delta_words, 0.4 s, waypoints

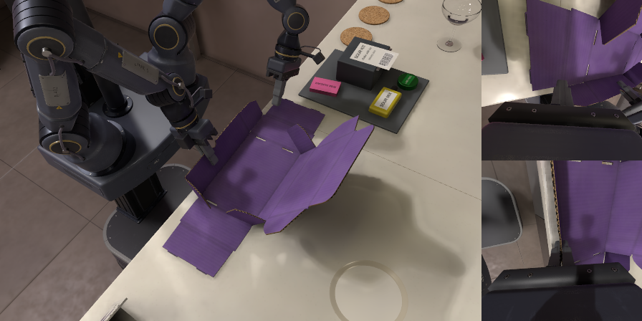R -163 898 696, 34 91 -22, 77 -41 -49, 3. L 12 897 887, -26 86 -43, -46 -51 -73, 0. Base. Camera 940, -8 79 61, 100 10 0

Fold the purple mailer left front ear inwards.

R right 0 tipaway 0 close 3 L left 59 down 9 away 22 tipaway 0 B500500500
